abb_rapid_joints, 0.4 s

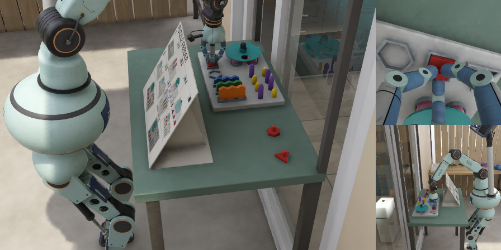R joints -23 40 96 0 37 -53, 469 219 54, -2 4 -100, 24 97 4, 7, tips 0 -9 146, 11 6 146, -11 7 146. Torso joints 284. Base. Camera 219 -1295 978, 7 77 -63, 99 -12 -3
MoveAbsJ [-22.7,40.4,95.9,-0.2,36.9,-53.2], vmax, fine, tool0;
g_MoveTo 7.3;
Set_thumb [0.0,-9.5,146.1];
Set_index [11.3,5.7,146.0];
Set_middle [-10.9,6.6,146.3];
Set_torso [284.5];
Set_base [0.0,0.0,0.0];

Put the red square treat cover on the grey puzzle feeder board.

MoveAbsJ [-23.7,40.3,96.7,-3.6,35.5,-49.5], vmax, fine, tool0;
g_MoveTo 10.1;
Set_thumb [0.0,-11.5,146.2];
Set_index [13.7,6.9,146.3];
Set_middle [-13.0,7.7,146.3];
Set_base [-0.1,0.1,0.0];
